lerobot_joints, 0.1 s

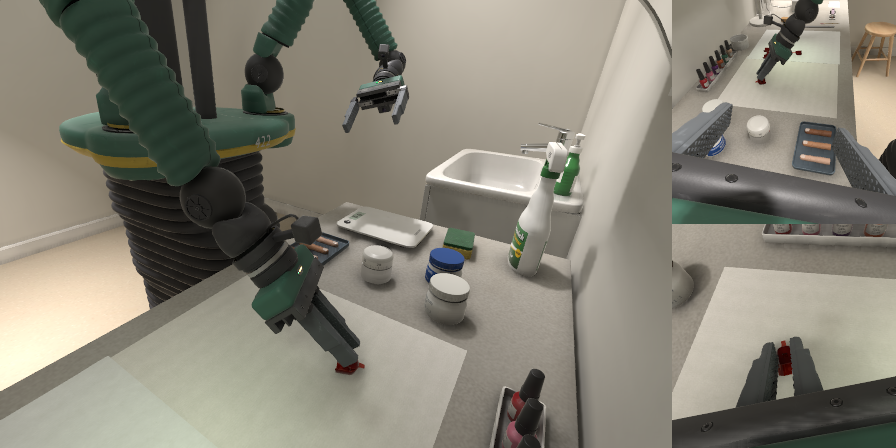R joints 47 59 27 106 125 11 1, 598 -314 41, 62 21 -76, 32 -95 0, 16. L joints 24 23 1 122 63 73 18, 433 113 280, 16 -86 -48, -97 -3 -26, 110. Torso joints 618. Camera 730 -629 379, -41 81 -41, 88 47 4
{"right_j1.pos": 47.1, "right_j2.pos": 59.0, "right_j3.pos": 27.5, "right_j4.pos": 105.8, "right_j5.pos": 124.5, "right_j6.pos": 11.3, "right_j7.pos": 1.2, "right_grip.pos": 14, "left_j1.pos": 24.1, "left_j2.pos": 22.7, "left_j3.pos": 1.0, "left_j4.pos": 122.4, "left_j5.pos": 62.7, "left_j6.pos": 73.4, "left_j7.pos": 18.3, "left_grip.pos": 100, "t1.pos": 617.9}

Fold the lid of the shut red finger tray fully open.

{"right_j1.pos": 48.8, "right_j2.pos": 59.7, "right_j3.pos": 34.1, "right_j4.pos": 102.2, "right_j5.pos": 121.8, "right_j6.pos": -2.4, "right_j7.pos": 3.7, "right_grip.pos": 13, "left_j1.pos": 24.1, "left_j2.pos": 22.7, "left_j3.pos": 1.0, "left_j4.pos": 122.4, "left_j5.pos": 62.7, "left_j6.pos": 73.3, "left_j7.pos": 18.3, "left_grip.pos": 100, "t1.pos": 617.9}
